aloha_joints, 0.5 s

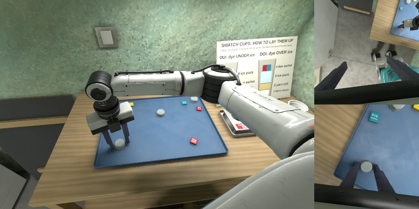R joints 76 19 -82 90 77 -93 70, 466 -52 24, 0 0 -100, 0 -100 0, 47. L joints -8 140 42 92 -36 107 -146, 342 278 426, 0 0 -100, 0 -100 0, 128. Torso joints 377. Base. Head -28 43. Camera 143 -39 491, 65 -34 -68, -47 -88 0
[-0.148, 2.450, 0.736, 1.609, -0.632, 1.859, -2.540, 1.00, 1.332, 0.335, -1.439, 1.565, 1.341, -1.622, 1.213, 0.37, 0.377, 0.000, 0.000, 0.000, -0.489, 0.751]

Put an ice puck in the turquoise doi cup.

[-0.147, 2.450, 0.736, 1.609, -0.632, 1.859, -2.540, 1.00, 1.332, 0.335, -1.439, 1.563, 1.342, -1.622, 1.212, 0.26, 0.377, 0.000, 0.000, 0.000, -0.488, 0.751]
